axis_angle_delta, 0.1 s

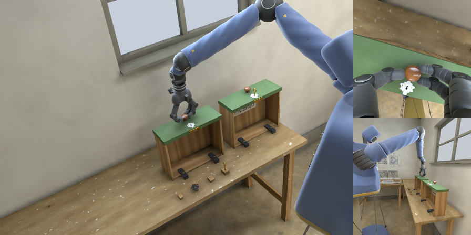R 845 70 296, 0 1 -100, -2 -100 -1, 26, tips 0 -26 158, 15 24 160, -15 22 159. Base. Camera -236 947 1268, 65 -50 -57, -68 -72 -15

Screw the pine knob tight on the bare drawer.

position: 0.1 -0.3 0.1; rotation: -0.01 0.01 -1.00 27.5; gripper: 1.1; thumb: 0.0 1.8 -1.0; index: 0.0 -1.6 -0.8; middle: 0.0 -1.2 -0.5
base: 0.0 0.0 0.0
